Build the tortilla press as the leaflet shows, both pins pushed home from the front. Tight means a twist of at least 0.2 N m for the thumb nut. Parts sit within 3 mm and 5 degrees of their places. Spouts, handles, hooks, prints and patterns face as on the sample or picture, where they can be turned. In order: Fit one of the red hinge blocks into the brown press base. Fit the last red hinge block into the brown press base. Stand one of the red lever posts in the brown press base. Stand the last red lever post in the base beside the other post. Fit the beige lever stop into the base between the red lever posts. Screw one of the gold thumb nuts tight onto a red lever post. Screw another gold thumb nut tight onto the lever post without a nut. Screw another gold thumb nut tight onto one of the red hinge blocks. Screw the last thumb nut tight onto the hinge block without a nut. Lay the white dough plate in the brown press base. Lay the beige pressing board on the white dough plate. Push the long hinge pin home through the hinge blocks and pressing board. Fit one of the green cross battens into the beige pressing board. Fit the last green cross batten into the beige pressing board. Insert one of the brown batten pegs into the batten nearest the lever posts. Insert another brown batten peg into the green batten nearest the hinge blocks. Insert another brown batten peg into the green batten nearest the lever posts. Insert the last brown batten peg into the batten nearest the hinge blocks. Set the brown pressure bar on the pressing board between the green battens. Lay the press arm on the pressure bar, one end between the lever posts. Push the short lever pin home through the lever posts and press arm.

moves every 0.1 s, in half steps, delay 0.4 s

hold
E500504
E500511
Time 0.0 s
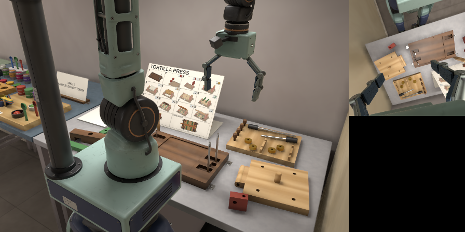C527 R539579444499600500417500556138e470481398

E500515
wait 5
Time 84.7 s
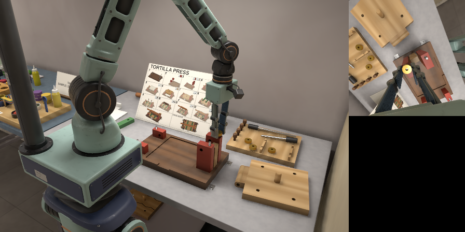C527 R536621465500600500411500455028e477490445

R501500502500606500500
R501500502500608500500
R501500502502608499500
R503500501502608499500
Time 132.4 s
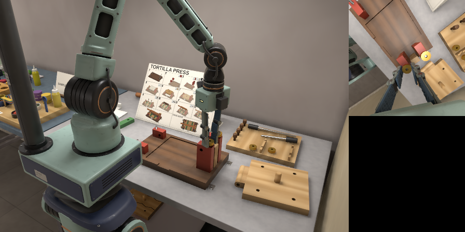C527 R527622451500600500594500534028e465490458

R499502498500600500500
R499502498500600500500
R499502498500600500500
R499502498500594500500
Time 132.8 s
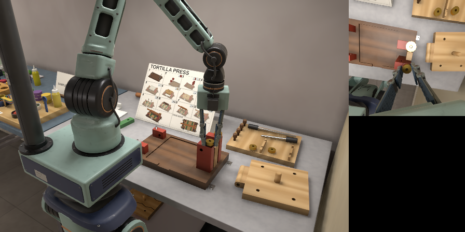C527 R527622451500600500591500459028e463494467

R500502500500558500500
R500502500500520500500
hold
hold
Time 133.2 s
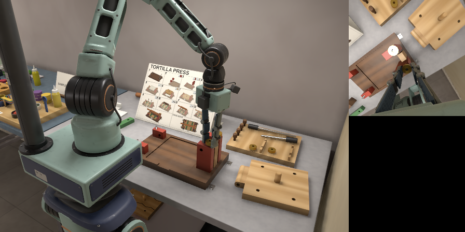C527 R527622451500600500546500411028e462500477

R500502500500494500510
R500502500500484500500
R499502498500450500500
R499500498500416500500
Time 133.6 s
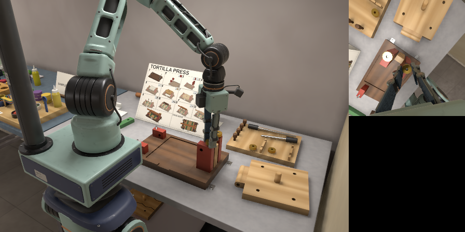C527 R527622451500600500530500405028e461501479

R500498500500400500500
R501498502500398500500
R500500500500398500500
R500500500500398500500
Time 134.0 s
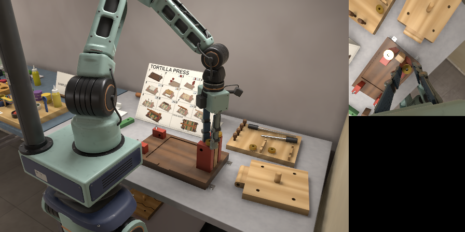C527 R527622451500600500554500416038e462497473

R500500500500396500500
R500500500500400500500
R500500500500398500500
R500500500500398500500
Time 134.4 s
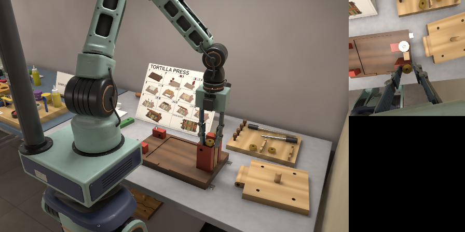C527 R527622451499600500599501488038e464492463

R500498500500398500500
R500500500500398500500
R500500500500400500500
R500500500500398500500
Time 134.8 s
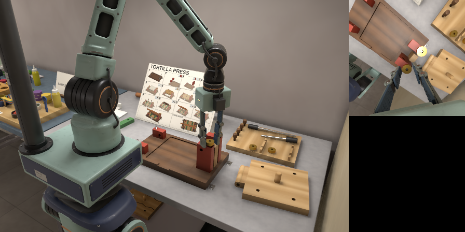C527 R527622451500600500579500561038e466489455

R500500500500396500500
R500500500500398500500
R500500500500400500500
R500500500500398500500e502498489
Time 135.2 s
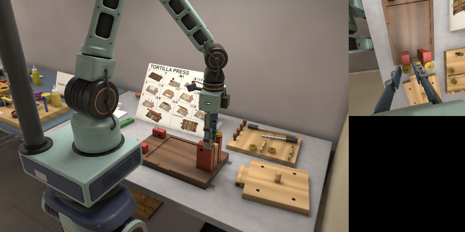C527 R527622451499600500523500597038e467488449

R500500500500398500500
R500500500500398500500
R500500500500396500500
R500500500500400500500
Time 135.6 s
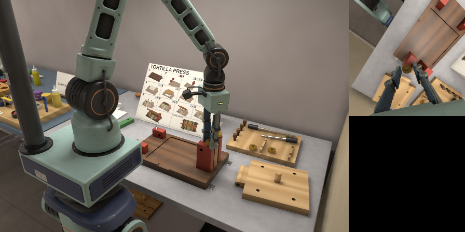C527 R527622451499600500440500580038e468487445

R500500500500398500500
R500500500500398500500
R500500500502398499500
R500500500502406499500
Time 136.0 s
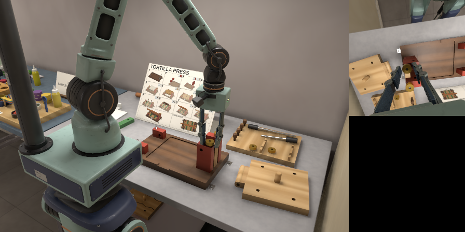C527 R527622451499600500403499524038e469487442

R500500500499440498500
hold
R500500500500496500500
hold
